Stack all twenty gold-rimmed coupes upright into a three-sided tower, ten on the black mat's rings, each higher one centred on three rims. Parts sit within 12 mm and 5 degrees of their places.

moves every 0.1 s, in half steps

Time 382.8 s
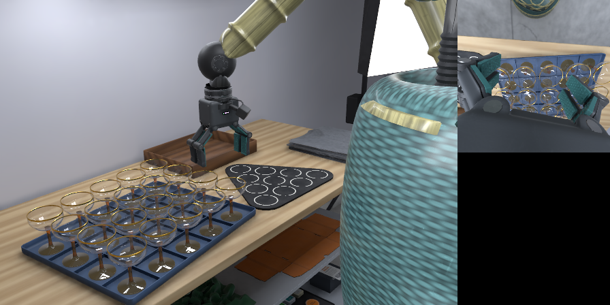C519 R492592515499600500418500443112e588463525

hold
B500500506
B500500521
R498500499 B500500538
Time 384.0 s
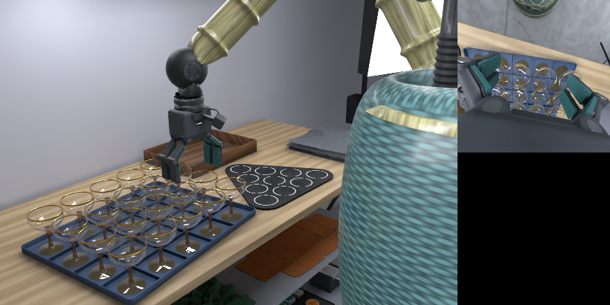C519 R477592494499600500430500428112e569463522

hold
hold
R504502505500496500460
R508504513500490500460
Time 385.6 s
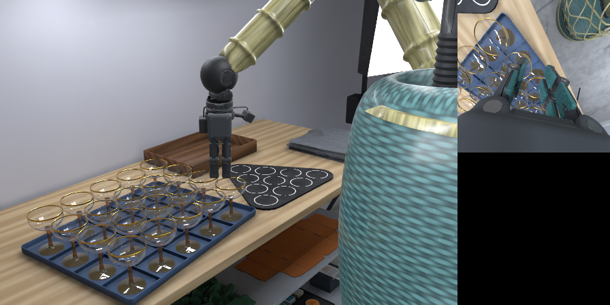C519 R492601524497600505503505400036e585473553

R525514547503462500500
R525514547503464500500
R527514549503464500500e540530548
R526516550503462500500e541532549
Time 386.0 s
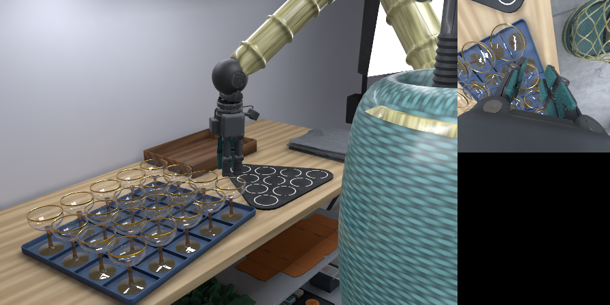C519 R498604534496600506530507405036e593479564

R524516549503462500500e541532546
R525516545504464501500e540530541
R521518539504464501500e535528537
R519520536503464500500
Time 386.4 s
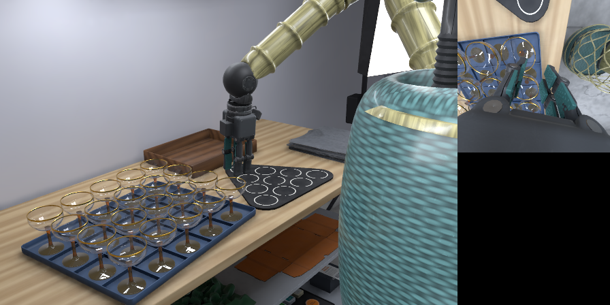C519 R502608544493600507555509417036e601486573

R515520530503464500500
R511520525503464500500
R510518517503466500500
R506516512502468501500
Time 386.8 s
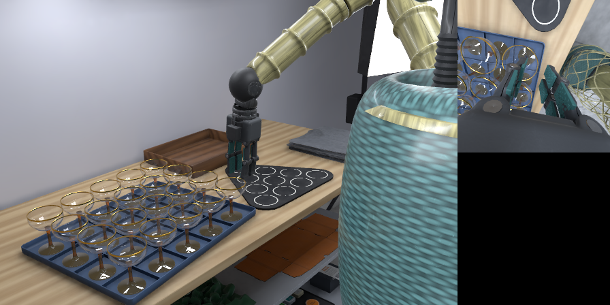C519 R505612549492599506575510435036e606492579

R504514505502476501500
R502512501502486501500e502514511
R500506500
hold
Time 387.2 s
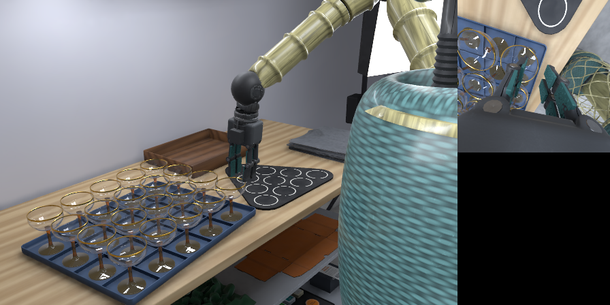C519 R505614549491599506581511442036e607494581

hold
hold
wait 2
R495512497
R492526494501498498500
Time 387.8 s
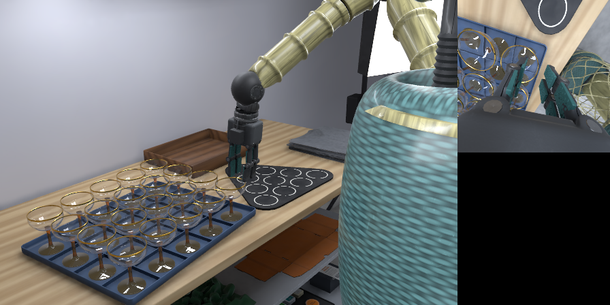C519 R505615549491599506580511442036e606495581

R492536494
R495538497500500500500
R498532499e484516508
R500522500
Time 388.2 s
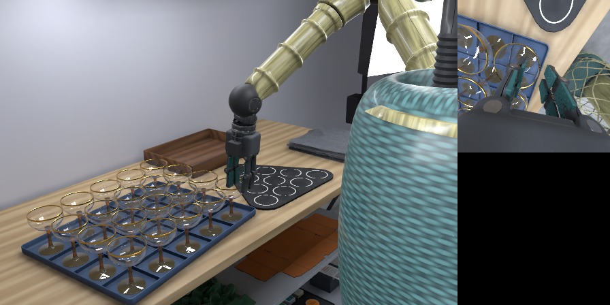C519 R504623549491599507581511442036e600497582

R500512500
hold
hold
R500498500500500500464
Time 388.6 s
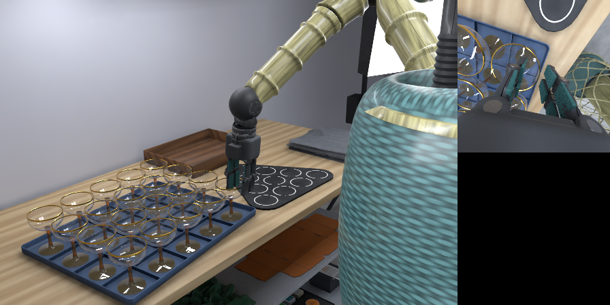C519 R504624549491599507581511442036e600497582

hold
hold
hold
hold
hold
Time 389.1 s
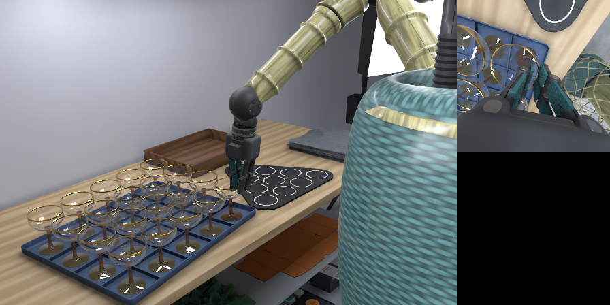C519 R504624549491599507581511442012e600497582

R500484497
R500462497
R500432500e536480491
R500408503e549476490
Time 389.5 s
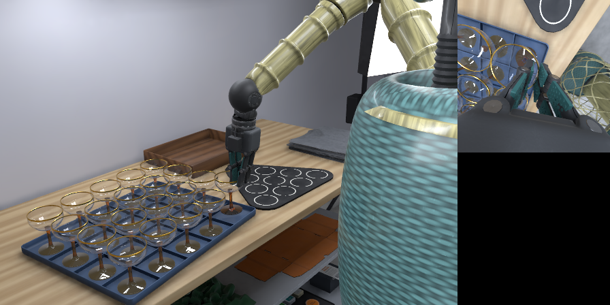C519 R504616549491599507581511442012e604495581

R500396510e555474488
R501394523e560480488
R504406550e561494497
R507426573e559506507
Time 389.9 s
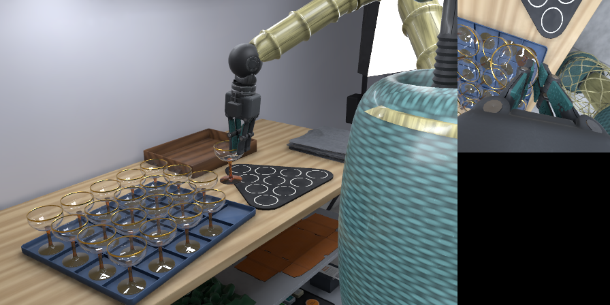C519 R505595554491599507581511442012e617491579

R508456596e549520518
R510484607
R510506610
R511518609
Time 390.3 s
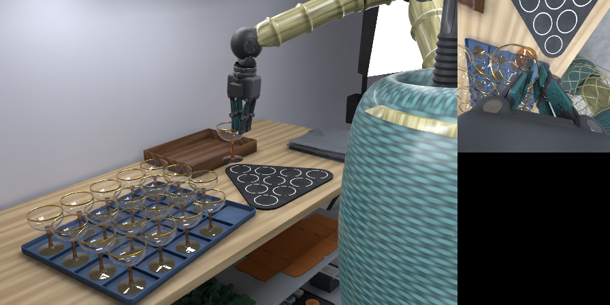C519 R507590576491599506581510442012e626497584

R511522609e523540526
R510522610e520542527
R512524611502500501500e515538523
R513522610e512534521
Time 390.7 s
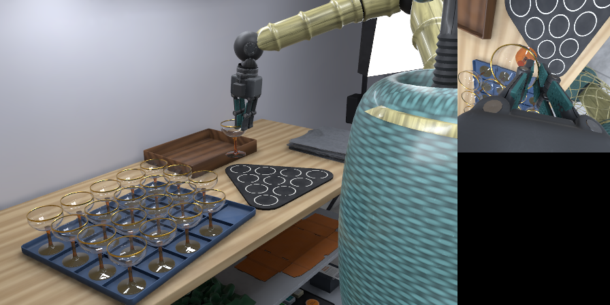C519 R509595600491599506581510442012e630505589

R511522609e508534520
R511524609e502534521
R510528607e496534519
R509532602e493532517
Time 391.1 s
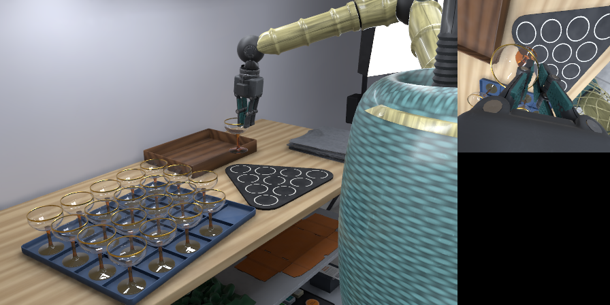C519 R512600623491599506581510442012e630513594

R508540582e491530516
R504544560e491528516
R503540534
R501532513
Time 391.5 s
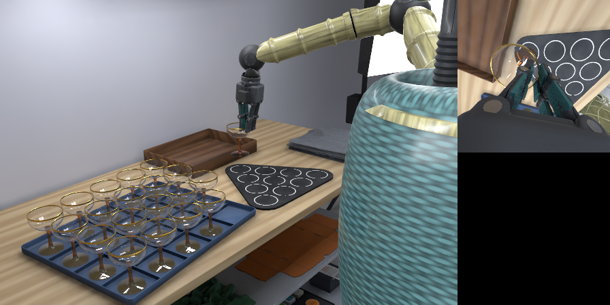C519 R513609637492599506581510442012e628519597

R499516502
hold
hold
hold
hold
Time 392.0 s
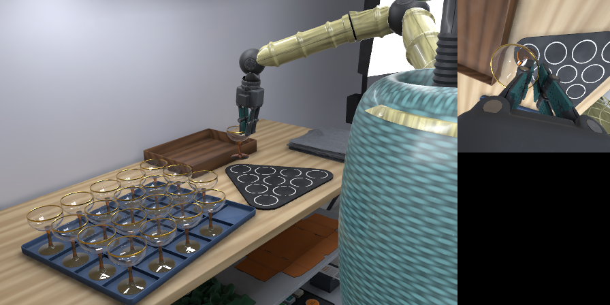C519 R513611637491599506581511442012e628520597

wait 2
R498498496
hold
R498498499
hold
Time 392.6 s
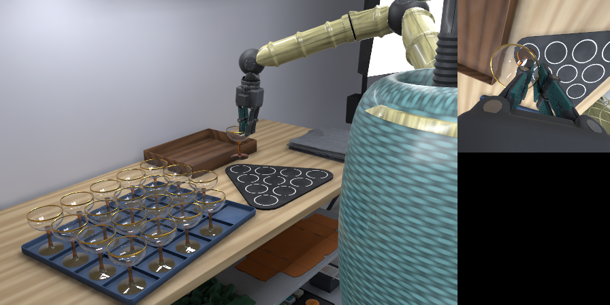C519 R513611637491599507581511442012e628519597

R500500500
R500510500502500501500
R502522501
R502532501500500503500
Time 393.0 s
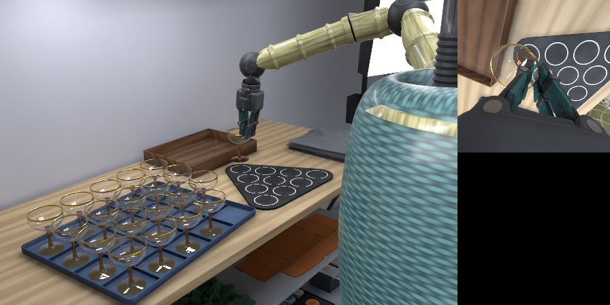C519 R513615637491599507581512442012e628520598

R502536501
R500534500
R498528499e498516506
R500520497
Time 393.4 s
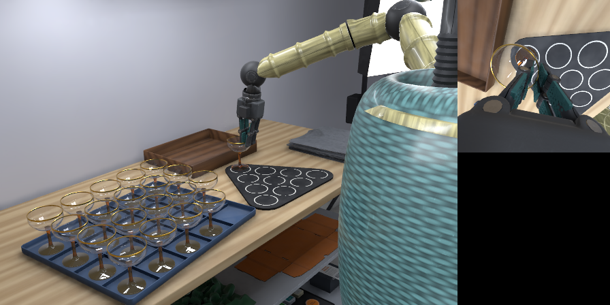C519 R513622638490599507581512442012e627523599

R501514498
hold
R498502499
hold
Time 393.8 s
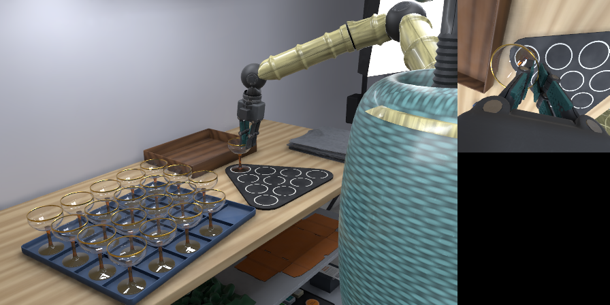C519 R514623638490599507581512442012e627524599

hold
R500500500
hold
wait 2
R498498499
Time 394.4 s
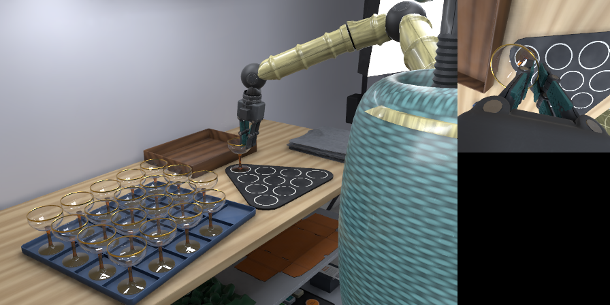C519 R514623638490599507581512442012e627524599

hold
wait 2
R500500500500500500524
hold
hold
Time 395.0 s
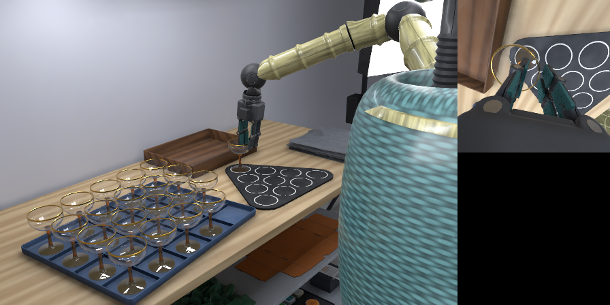C519 R514623638490599507581512442036e627524599

hold
R500498497
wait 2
R500496500
R498482499
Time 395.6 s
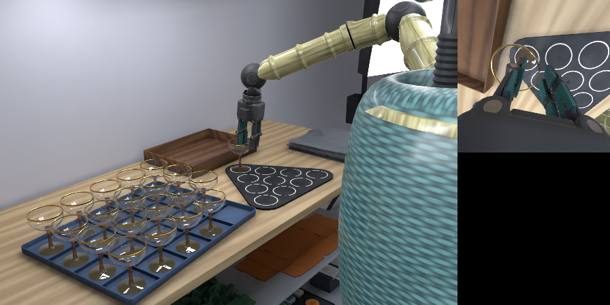C519 R514623638490599507581512442036e627524599

R496464495
R489444475
R482438453
R472452429e490468486
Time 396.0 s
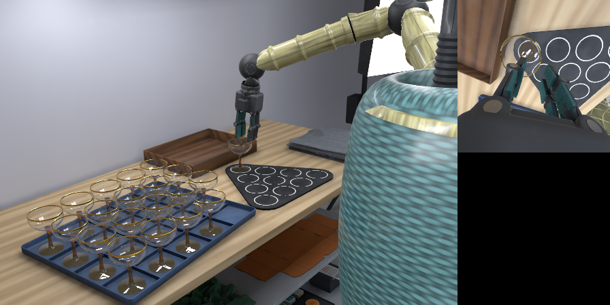C519 R512613633490599507581512442036e627518597

R465478411e481474489
R462494405e472474488
R461496403e466472486
R462494402e462474485
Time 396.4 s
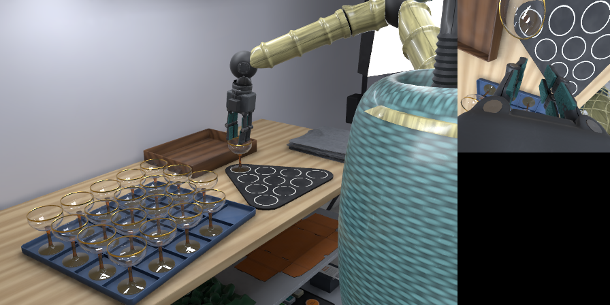C519 R504610613490599507581512442036e622512594

R463494400498500499500e459474485
R462496402e456474483
R462498405e452474481
R463496403e451474480
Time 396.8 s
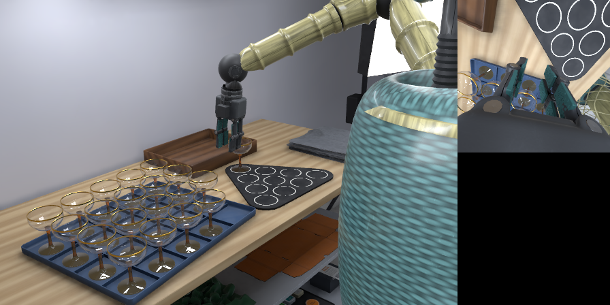C519 R496609592491599507581512442036e612506590

R462496402e446474479
R462498405498500499500e445476478
R465504411e445480478
R470510422e451486480
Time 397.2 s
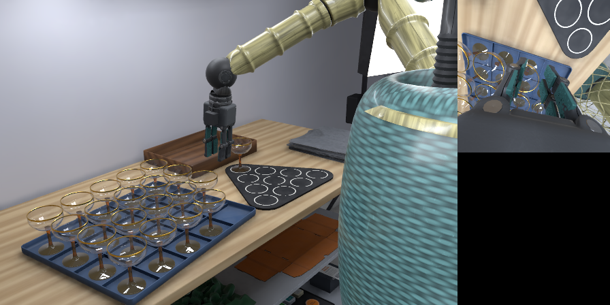C519 R488609572491599507581511442036e601501585

R478516438e457492484
R486520461e469500492
R492520480e481504499
R497514493e492506501
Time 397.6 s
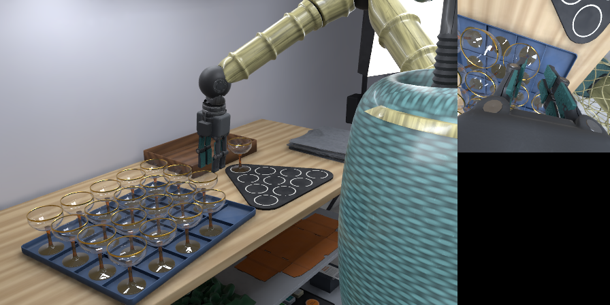C519 R484613563491599506581511442036e593500582

Re499504502
hold
hold
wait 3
R502500501
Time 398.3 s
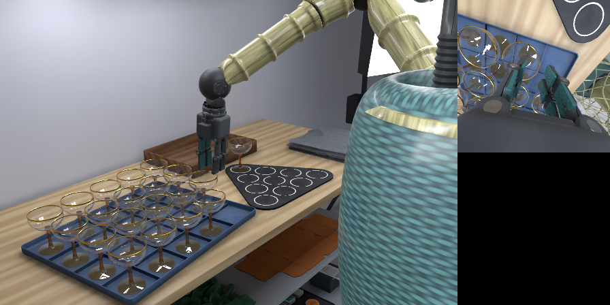C519 R484614563491599506581511442036e593500583

hold
hold
hold
R498512499
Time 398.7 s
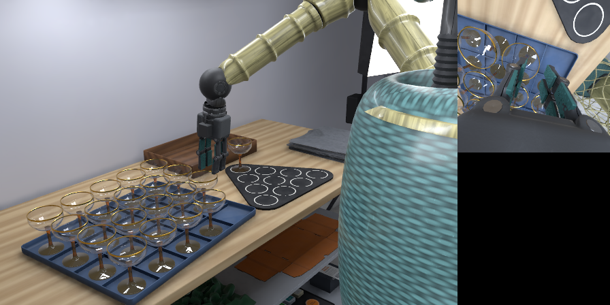C519 R484614563491599506581511442036e593500583

R497528500
R497540500
R500542500e481516506
R501534498e485516507
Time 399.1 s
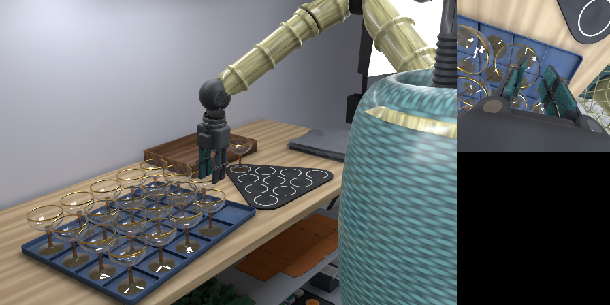C519 R484622563491599506581511442036e590503584

R500522500e489512505
R500512500e494506501
Re497502500
hold
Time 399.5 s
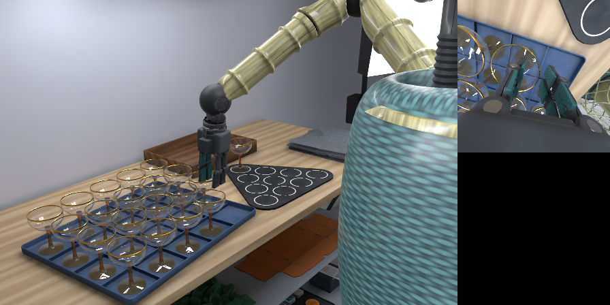C519 R484624563491599506581511442036e589504584

R501498498500500500464
hold
hold
hold
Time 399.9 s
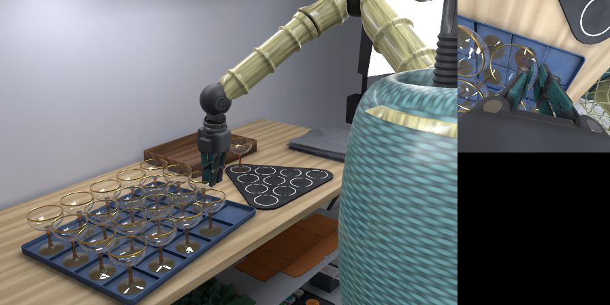C519 R484624563491599506581511442012e589504584

hold
hold
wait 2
R498482499
R500460500
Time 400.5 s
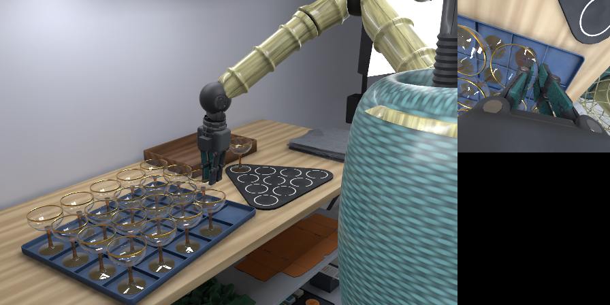C519 R484622563491599506581511442012e589503584

R500430503e529478491
R506410509e543474491
R522410531e563478498
R542424555e579488507
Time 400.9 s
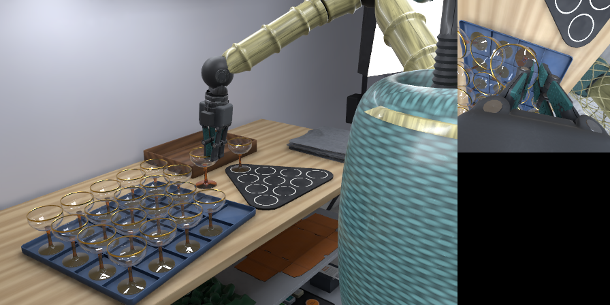C519 R487604567491599506581511442012e599498583

R557446575e587502515
R563464584e589512519
R565474588e588518518
R565476588503500500500e584520516
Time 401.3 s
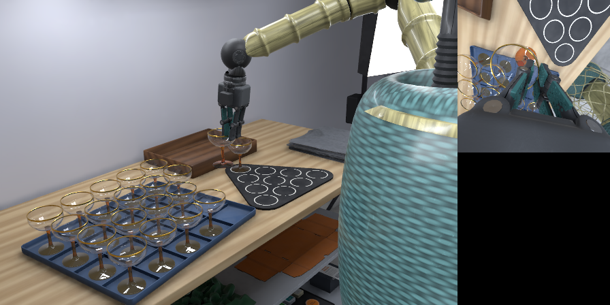C519 R501597586491599506581511442012e618501587

R565476588e581522513
R567476589e579524510
R567478589e576526507
R564476590e570526505
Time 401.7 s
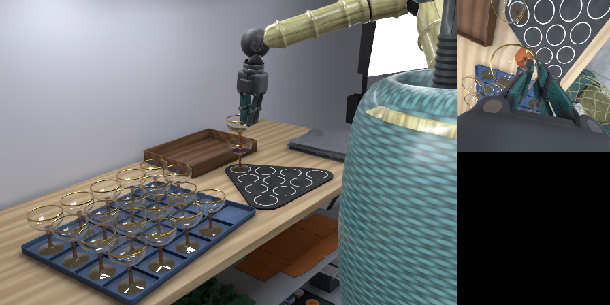C519 R515592605490599506581512442012e635506589

R564478590e565526505
R567486589
R563506587502500501500
R558532581
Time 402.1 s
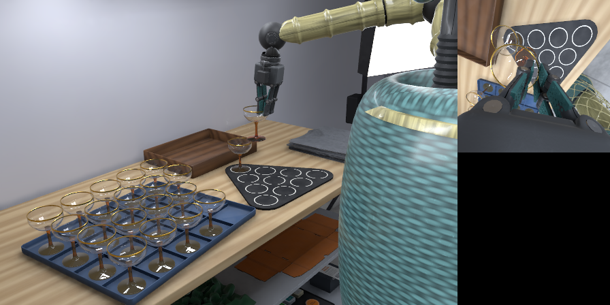C519 R529591624490599506581512442012e649512590

R546566562e530544516
R532588542e516544519
R515590520e503536517
R505576506e495528514
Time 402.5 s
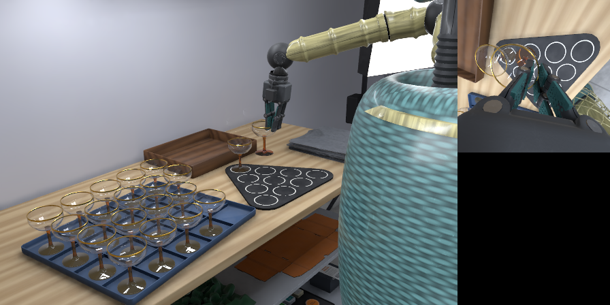C519 R535609632490599507581512442012e653521594

R500556500
R500536497
R500518497
hold
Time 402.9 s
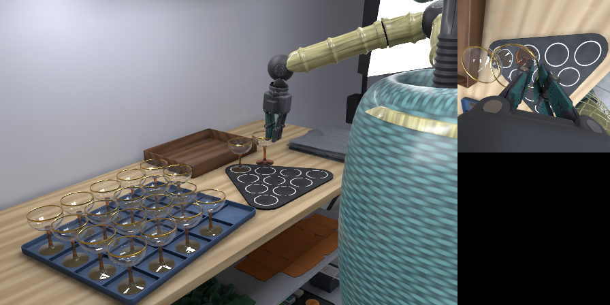C519 R535616632490599507581512442012e651524595

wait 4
R498496499
hold
hold
hold
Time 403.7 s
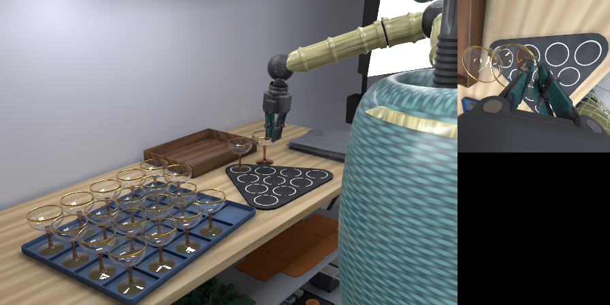C519 R535616632490599507581512442012e651524595

R500510497
R501522496
R501530498
R501528498
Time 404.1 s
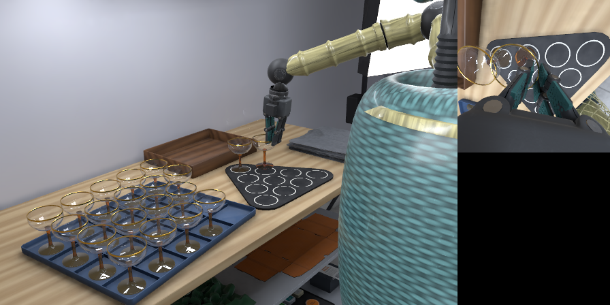C519 R535620632490599507581512442012e651525596

R501522498
R500514497
R498506499
hold
